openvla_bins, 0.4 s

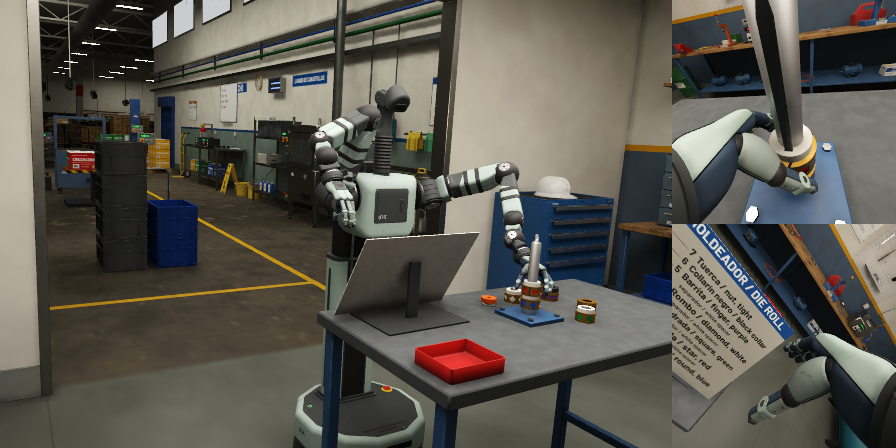R 21 -8 1637, -5 99 16, 49 16 -85, 81, tips 13 -10 103, 18 89 104, 3 90 105, -11 90 102. L 617 203 1772, -36 83 -43, -86 -12 49, 77, tips 13 5 104, 19 -84 105, 5 -84 105, -8 -34 55. Base. Camera 546, 5 -99 -16

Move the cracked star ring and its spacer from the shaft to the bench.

128 128 128 128 128 128 255 128 128 128 128 128 128 128 128 128 128 128 128 128 128 127 128 128 128 204 128 121 128 128 133 128 128 134 128 128 128 128 128 128 128
